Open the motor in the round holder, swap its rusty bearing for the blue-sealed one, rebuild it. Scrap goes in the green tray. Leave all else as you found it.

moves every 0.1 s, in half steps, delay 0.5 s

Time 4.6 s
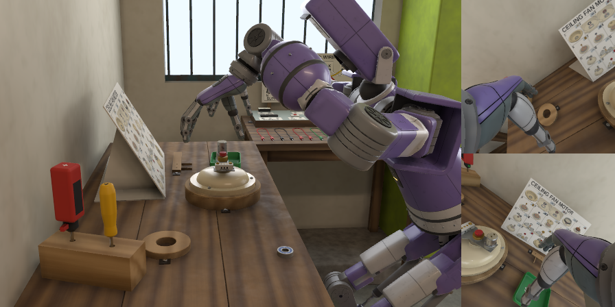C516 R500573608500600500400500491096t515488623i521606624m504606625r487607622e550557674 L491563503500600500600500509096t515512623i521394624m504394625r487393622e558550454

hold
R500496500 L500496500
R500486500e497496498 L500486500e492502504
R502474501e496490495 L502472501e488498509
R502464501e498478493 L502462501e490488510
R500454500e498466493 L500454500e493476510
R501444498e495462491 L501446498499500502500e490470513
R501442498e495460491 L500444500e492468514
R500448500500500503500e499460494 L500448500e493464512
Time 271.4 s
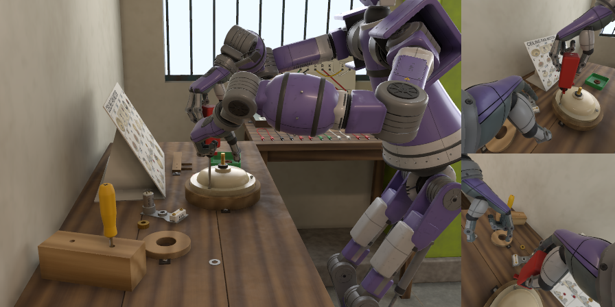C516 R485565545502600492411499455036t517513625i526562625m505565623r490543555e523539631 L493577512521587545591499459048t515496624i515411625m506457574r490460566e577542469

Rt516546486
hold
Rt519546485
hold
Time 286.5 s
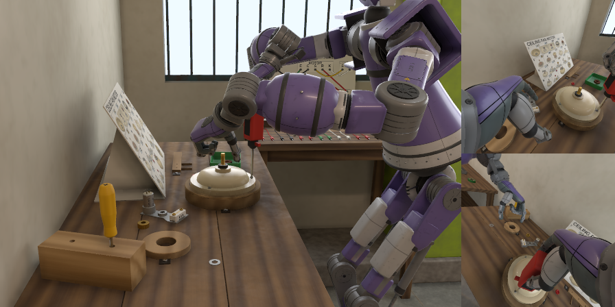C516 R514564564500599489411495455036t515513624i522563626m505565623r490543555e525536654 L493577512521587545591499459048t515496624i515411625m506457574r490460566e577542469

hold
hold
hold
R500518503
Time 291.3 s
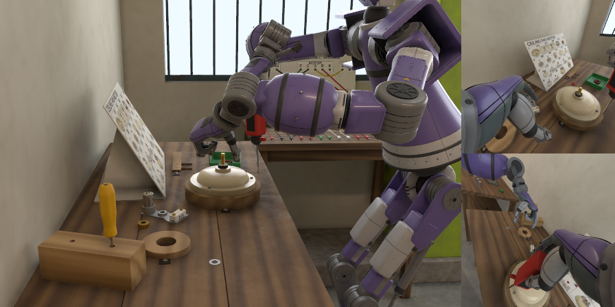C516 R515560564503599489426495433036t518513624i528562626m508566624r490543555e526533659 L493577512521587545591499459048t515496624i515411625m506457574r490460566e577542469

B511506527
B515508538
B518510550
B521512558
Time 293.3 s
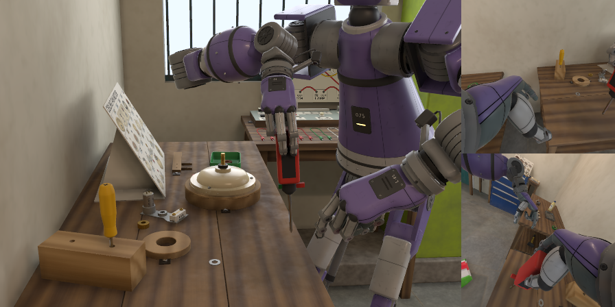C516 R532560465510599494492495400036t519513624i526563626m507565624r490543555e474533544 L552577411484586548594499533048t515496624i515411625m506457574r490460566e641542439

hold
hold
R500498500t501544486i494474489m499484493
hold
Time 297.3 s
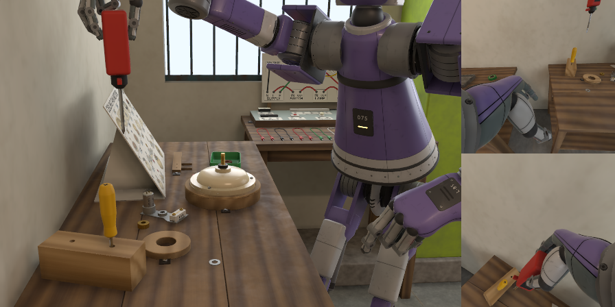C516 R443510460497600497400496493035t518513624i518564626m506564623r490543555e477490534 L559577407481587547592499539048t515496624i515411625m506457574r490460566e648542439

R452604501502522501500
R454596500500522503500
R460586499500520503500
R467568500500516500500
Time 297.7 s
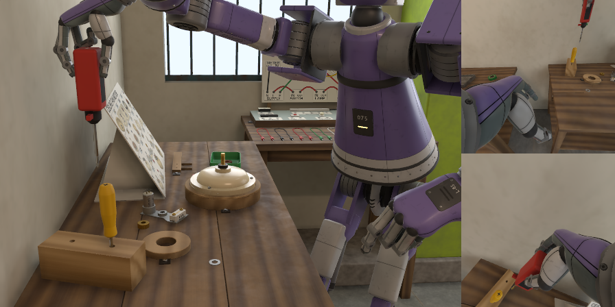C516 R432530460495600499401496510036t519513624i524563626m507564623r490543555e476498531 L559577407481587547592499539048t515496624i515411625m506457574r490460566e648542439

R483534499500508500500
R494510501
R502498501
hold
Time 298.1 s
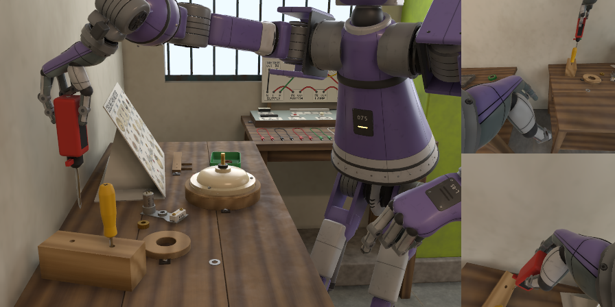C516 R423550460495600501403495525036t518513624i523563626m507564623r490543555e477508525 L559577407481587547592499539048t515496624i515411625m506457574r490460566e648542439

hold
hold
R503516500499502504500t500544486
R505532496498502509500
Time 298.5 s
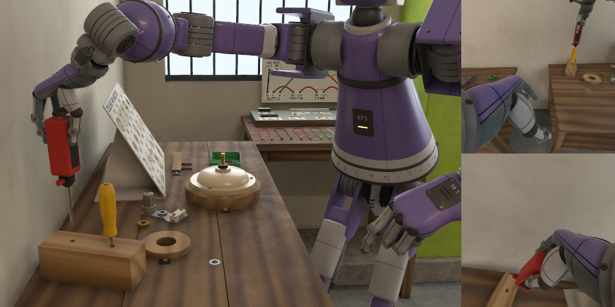C516 R421553460495600501404495527036t518513624i523563626m507564623r490543555e478511523 L559577407481587547592499539048t515496624i515411625m506457574r490460566e648542439

R504536498498502509500
R502524497
R501520498
R501516498
hold
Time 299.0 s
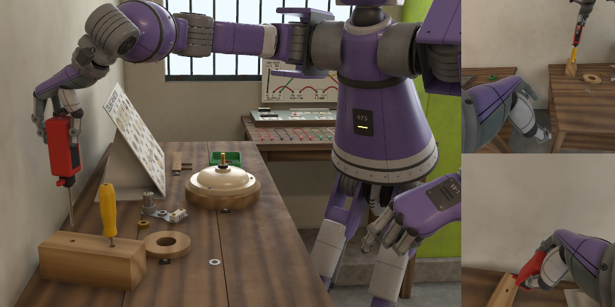C516 R422557460492600500404492528036t518513624i523563626m507565623r490543555e477513524 L559577407481587547592499539048t515496624i515411625m506457574r490460566e648542439

R499514502
hold
hold
hold
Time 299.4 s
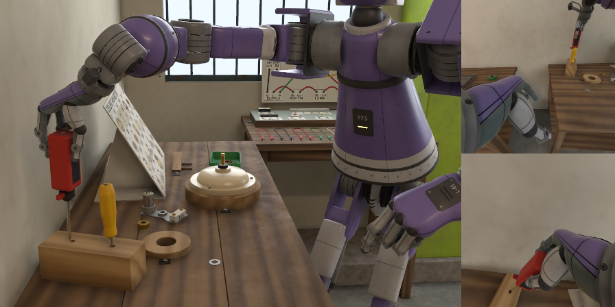C516 R422560459489599499405490529036t517513624i523563626m507565623r490543555e477514524 L559577407481587547592499539048t515496624i515411625m506457574r490460566e648542439

hold
hold
R499498502
R499482502
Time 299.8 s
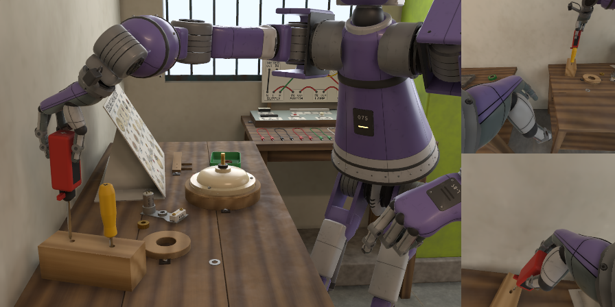C516 R422560459489599499405490529036t517513624i523563626m507565623r490543555e477515524 L559577407481586547592499539048t515496624i515411625m506457574r490460566e648542439

R499464502
R502454501
R502470501
R500488500
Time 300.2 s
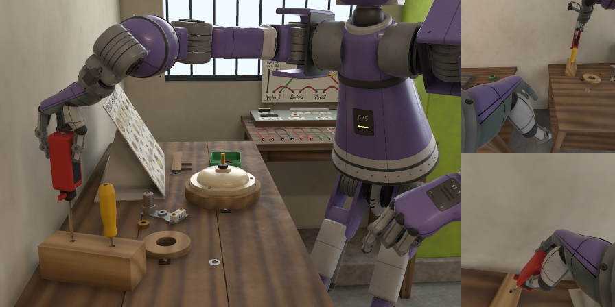C516 R422560459490599500405491529036t517513624i523563626m507565623r490543555e477514524 L559577407481586547592499539048t515496624i515411625m506457574r490460566e648542439

hold
hold
hold
R501514498497502500500
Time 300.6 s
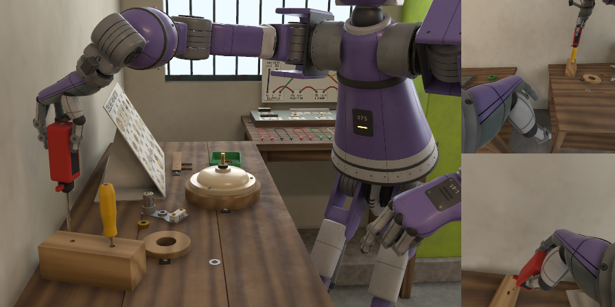C516 R422554460490599500405490529036t517513624i523563626m507565623r490543555e477511524 L559577407481587547592499539048t515496624i515411625m506457574r490460566e648542439

R500532500496506499500
R500534500
R500524500
R500518500
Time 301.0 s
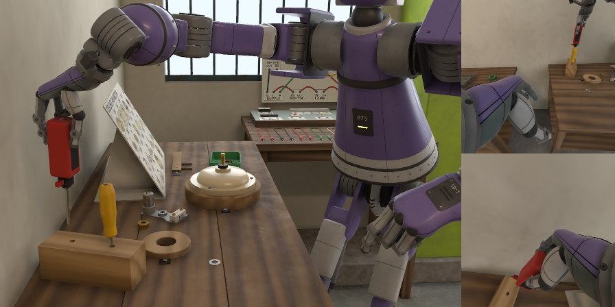C516 R422553460490599500405490529036t517513624i523563626m507565623r490543555e477511524 L559577407481587547592499539048t515496624i515411625m506457574r490460566e648542439

R500516500
hold
R500514500
R499514502
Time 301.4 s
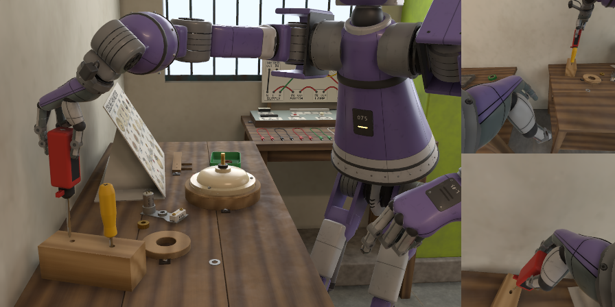C516 R422560459490599498405491531036t517513624i523563626m507565623r490543555e477514524 L559577407481587547592499539048t515496624i515411625m506457574r490460566e648542439

hold
hold
hold
hold
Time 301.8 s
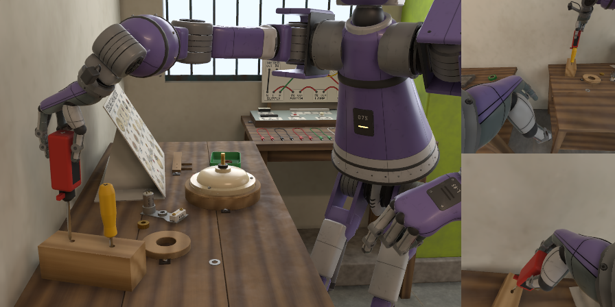C516 R422560459490599498405491531036t517513624i523563626m507565623r490543555e477514524 L559577407481587547592499539048t515496624i515411625m506457574r490460566e648542439

R499480502
R500464503
R499454502
R498458499
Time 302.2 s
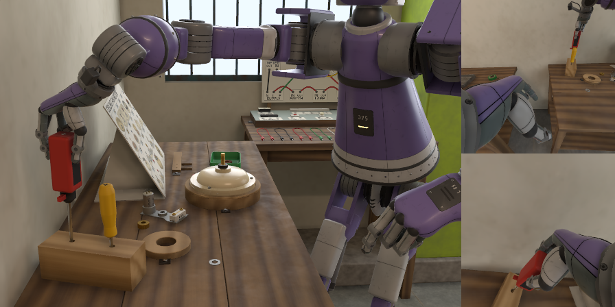C516 R422562459490600498405492531036t516513624i523563626m507565624r490543555e477515524 L559577407481586547592499539048t515496624i515411625m506457574r490460566e648542439

R501472498
Rt504543486m498483492
hold
hold
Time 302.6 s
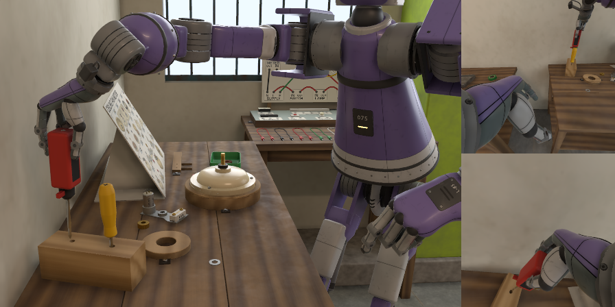C516 R421555460490599498405491531036t516513624i523563626m507565624r490543555e477513524 L559577407481587547592499539048t515496624i515411625m506457574r490460566e648542439

hold
R500516503500502500500
R502532504500504500500
R502534504
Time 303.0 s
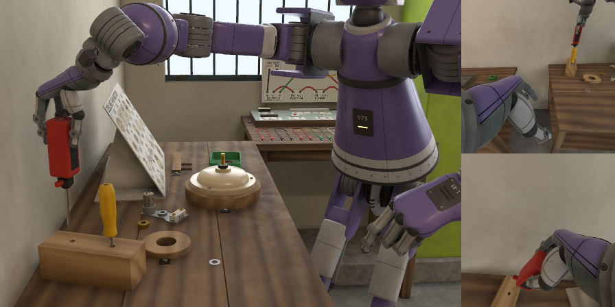C516 R421553459490599498405491531036t517513624i523563626m507565624r490543555e478511524 L559577407481587547592499539048t515496624i515411625m506457574r490460566e648542439

R502524501
R500520503
R502516501
R500516503
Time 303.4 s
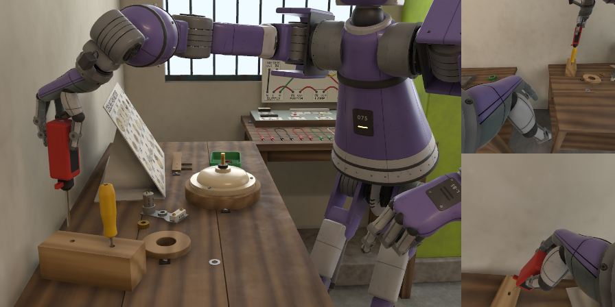C516 R422558460490599498406491533036t517513624i523563626m506565624r490543555e477513524 L559577407481587547592499539048t515496624i515411625m506457574r490460566e648542439

R499516502
hold
hold
hold
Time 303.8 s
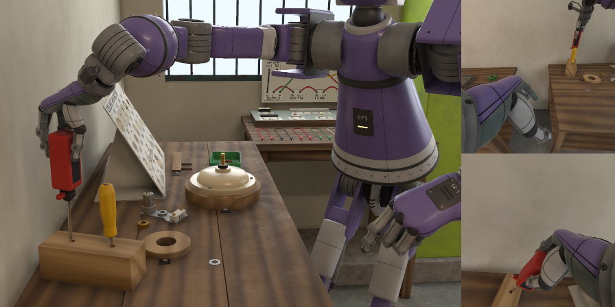C516 R422560460489599498406491533036t517513624i523563626m506565623r490543555e477514524 L559577407481587547592499539048t515496624i515411625m506457574r490460566e648542439

hold
hold
R497498500
R497482500t501544486i497477491m499484494
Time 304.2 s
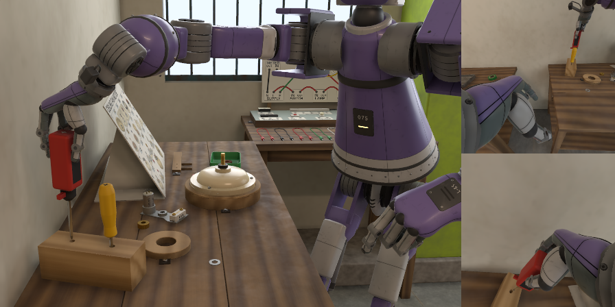C516 R422560460490599498406491533036t518513624i523563626m506565623r490543555e477514524 L559577407481586547592499539048t515496624i515411625m506457574r490460566e648542439

R497466498
R501454496
R502468497
hold
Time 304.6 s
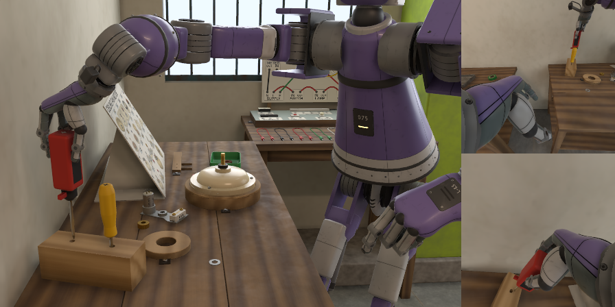C516 R422560460490600498406491533036t518513624i523563626m506564623r490543555e477514524 L559577407481586547592499539048t515496624i515411625m506457574r490460566e648542439

Rt500543486
hold
hold
hold
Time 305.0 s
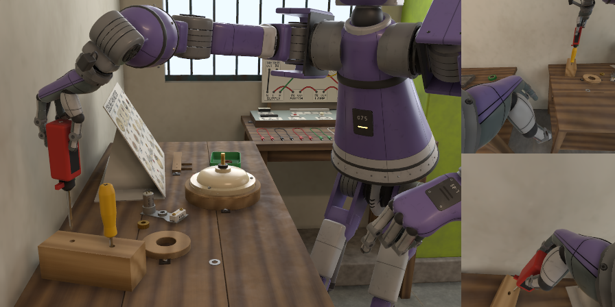C516 R422553460490599498406491533036t518514624i521564626m506565624r490543555e478511523 L559577407481587547592499539048t515496624i515411625m506457574r490460566e648542439

R497516500497492500500
R494532501494486501500
R495534504494488501500
R499524502
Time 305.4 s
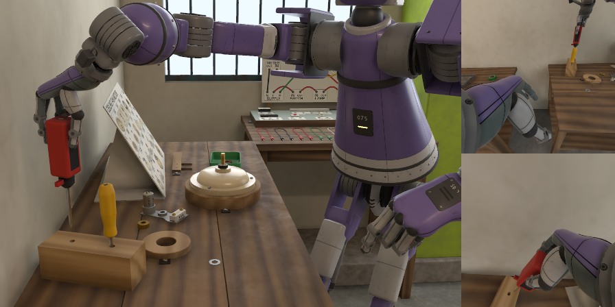C516 R421553460490599498406491533036t517513624i521564626m506565624r490543555e478511523 L559577407481587547592499539048t515496624i515411625m506457574r490460566e648542439

R500520500498498499500t500543486
R501516498
R500516500
hold
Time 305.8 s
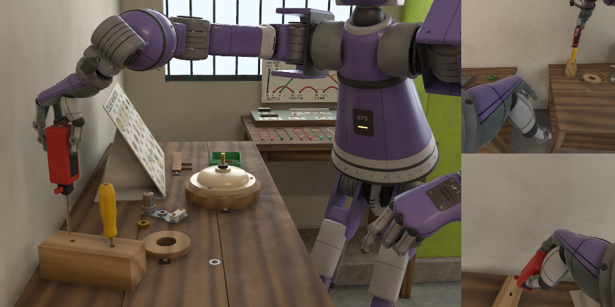C516 R420558460489599495404491527036t517513624i521564626m506565624r490543555e475513527 L559577407481587547592499539048t515496624i515411625m506457574r490460566e648542439

hold
hold
hold
hold
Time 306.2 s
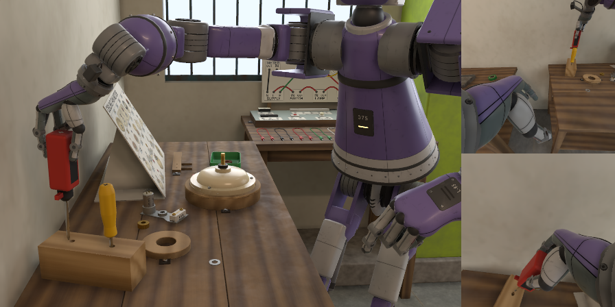C516 R421560459489599494404491526036t516513624i521564626m506565624r490543555e475514528 L559577407481587547592499539048t515496624i515411625m506457574r490460566e648542439

hold
R500498500
R500482500
R502464501
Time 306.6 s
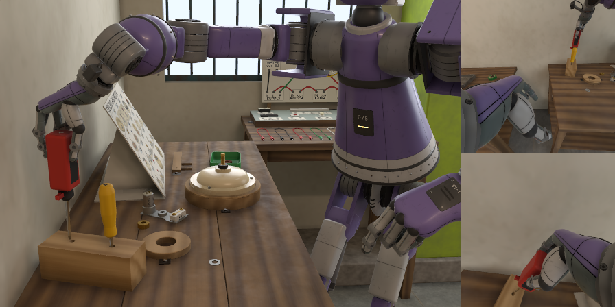C516 R421560459490599494404492526036t516513624i521564626m506565624r490543555e475514528 L559577407481586547592499539048t515496624i515411625m506457574r490460566e648542439

R504454501
R506470502
R503486500t500543486m499483492
hold
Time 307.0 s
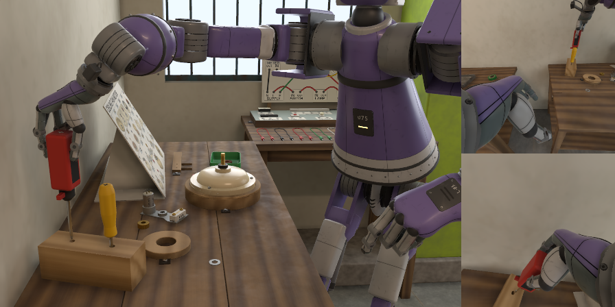C516 R420558459490599494404492526036t516514624i521564626m506565624r490543555e475514528 L559577407481586547592499539048t515496624i515411625m506457574r490460566e648542439

hold
hold
hold
R502518497497504500500
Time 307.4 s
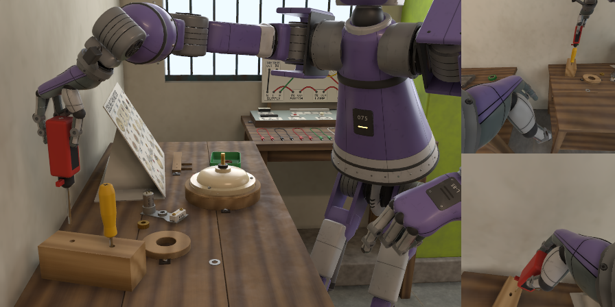C516 R421553460490599494404492526036t515514624i521564626m505565624r490543555e475511528 L559577407481587547592499539048t515496624i515411625m506457574r490460566e648542439

R504534495494508501500
R504536495
R501524498499504502500
R500520500
R500516500
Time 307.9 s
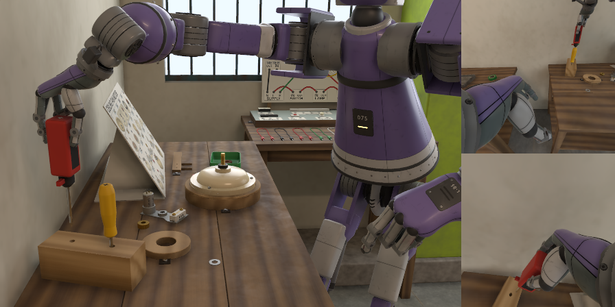C516 R421553460490599494404492526036t515514624i520564626m504565624r490543555e475511528 L559577407481587547592499539048t515496624i515411625m506457574r490460566e648542439

R500510500
hold
hold
R502524501
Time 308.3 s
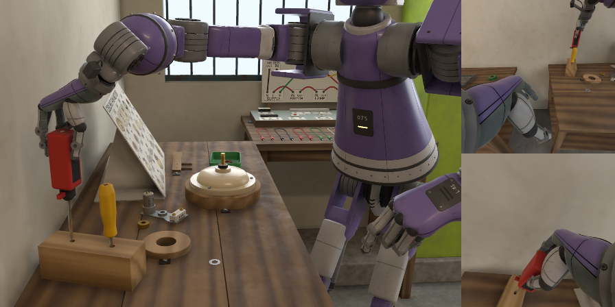C516 R422561459489599492405492530036t515514624i520564626m504565624r490543555e475515527 L559577407481587547592499539048t515496624i515411625m506457574r490460566e648542439

R502548501
R500564503
R496574502t504544486m501484494
R496536499
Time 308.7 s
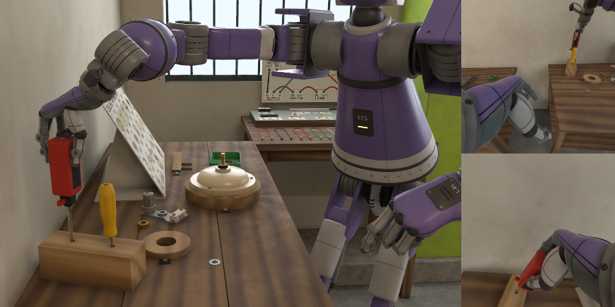C516 R422562459489599492405492530036t515514624i520564626m504565624r490543555e475515527 L559577407481587547592499539048t515496624i515411625m506457574r490460566e648542439

R503524502
R503514502
hold
hold
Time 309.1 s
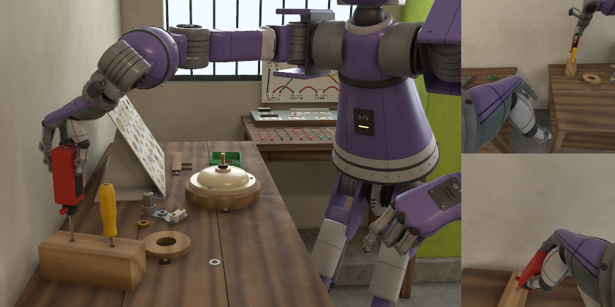C516 R422571459489599492405492530036t515513624i520563626m504565623r490543556e475520527 L559577407481586547592499539048t515496624i515411625m506457574r490460566e648542439

R500502500t501523496i500488496m500491497
Rt499500500i500499500m500499500
Rt500499500i500501500m500501500
Rt500499500i499502500m500502500
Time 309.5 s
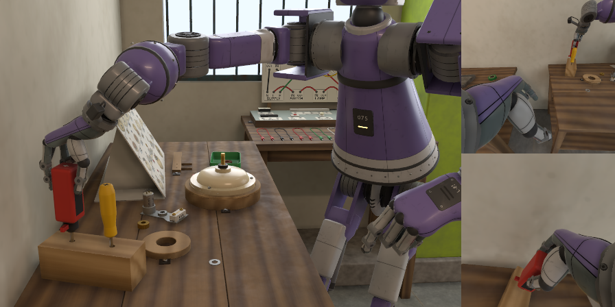C516 R422576459489599492405492530036t515514624i521564626m506565624r490543555e475522527 L559577407481587547592499539048t515496624i515411625m506457574r490460566e648542439

Rt500499500i499503500m500503500
Ri499503500m500503500
Rt500497500i501512500m500509501r500498504
Rt500494499i502517499m500514501r500498505
Rt500495500i503516499m500514501r500498509
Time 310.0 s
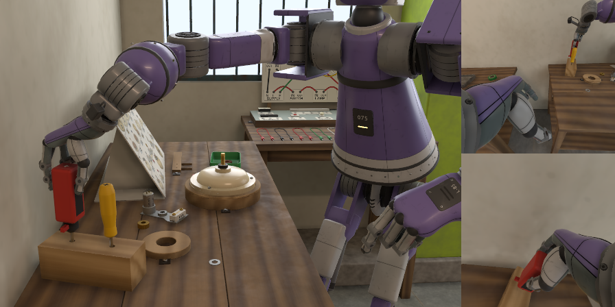C516 R422576459489599492405492530040t515510624i521565626m506567624r490543555e475522527 L559577407481587547592499539048t515496624i515411625m506457574r490460566e648542439

Rt500499500m500510500r500499507
Rt500502500m500505500
Rt500503500i501501500r500500505
R500490497r500500505
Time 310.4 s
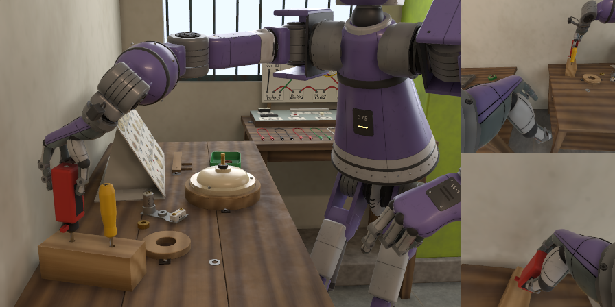C516 R422576459489599492405492530057t515506624i521579626m506578625r490541559e475522527 L559577407481587547592499539048t515496624i515411625m506457574r490460566e648542439

R500466497r500500505
R498442499t500501500
R499426502r500500499
R502428501r500500497
